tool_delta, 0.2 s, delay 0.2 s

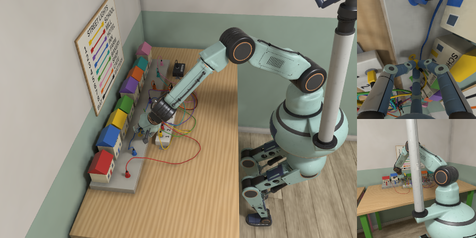R -185 959 935, -46 81 37, -64 -59 49, 6, tips 0 -10 147, 10 6 147, -10 5 147. Base. Camera 1790, -1 69 72, 100 2 0

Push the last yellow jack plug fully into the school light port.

R499500503500500500522t500500501i461495472m539496471 B500500500
